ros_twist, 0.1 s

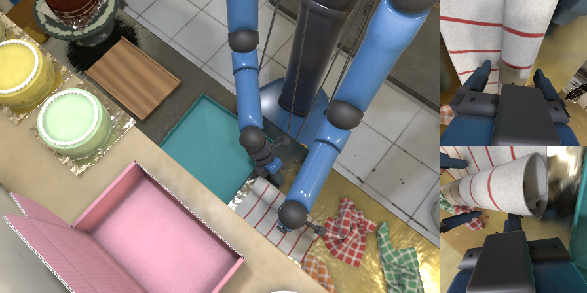R 442 152 840, 11 56 -82, -17 -80 -58, 0. L 521 247 851, -20 5 -98, -96 17 21, 94. Base. Camera 769 198 2078, -25 -22 -94, -53 85 -5

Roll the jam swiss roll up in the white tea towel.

right_twist: {linear: {x: 0.000, y: 0.000, z: 0.000}, angular: {x: 0.00, y: 0.00, z: 0.00}}
right_gripper: {position: 0.000}
left_twist: {linear: {x: 0.008, y: -0.016, z: -0.015}, angular: {x: -0.05, y: -0.49, z: 0.00}}
left_gripper: {position: 0.094}
cmd_vel: {linear: {x: 0.000, y: 0.000}, angular: {z: 0.00}}
